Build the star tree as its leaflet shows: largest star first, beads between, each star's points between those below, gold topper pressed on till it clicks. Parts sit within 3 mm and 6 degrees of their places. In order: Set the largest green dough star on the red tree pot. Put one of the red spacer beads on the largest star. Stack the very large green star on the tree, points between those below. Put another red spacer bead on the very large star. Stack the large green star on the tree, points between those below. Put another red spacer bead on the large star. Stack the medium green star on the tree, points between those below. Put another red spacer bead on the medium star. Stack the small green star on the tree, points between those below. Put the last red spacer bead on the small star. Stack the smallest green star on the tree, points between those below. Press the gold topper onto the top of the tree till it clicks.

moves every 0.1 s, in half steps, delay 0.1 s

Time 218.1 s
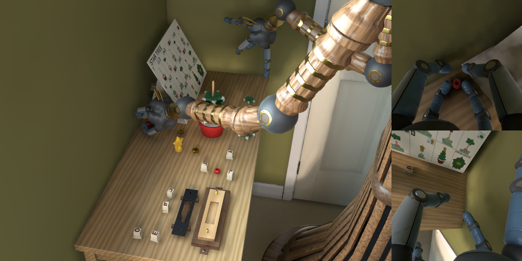C538 R551707666456578544570499572047t500467679i644500660m500533679r354500657e654677563 L450751602443557559523442578037t500528679i528500679m500472679r472500679e554667489

Lt500498499i497500498m500503498r504500498
Lt500496497i494500496m500507496r507499495
L500498497t500495496i491500495m499511494r511499494
hold
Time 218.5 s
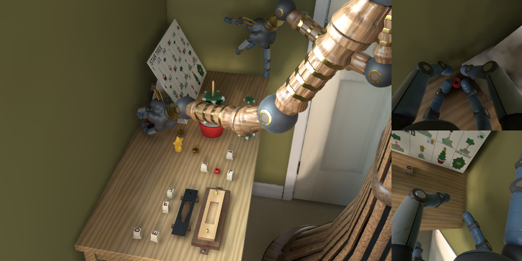C538 R551707666456578544570499572047t500467679i644500660m500533679r354500657e654677563 L450751602443557559523442578029t500524677i523500676m502475678r476502677e554667489

hold
Lt500499500
L502488490m496506497r506496497
L503476476
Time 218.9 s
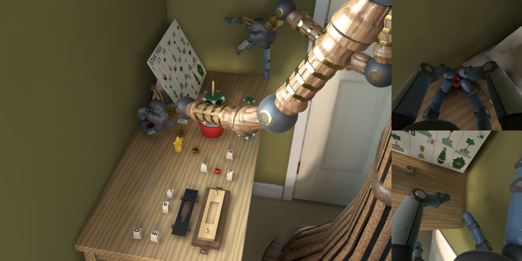C538 R551707666456578544570499572047t500467679i644500660m500533679r354500657e654677563 L450750601443557559523442578023t500520675i517500674m504478676r479504676e554668488

L504468456
L504458448
L511434461500502500500
L515410481500506500500
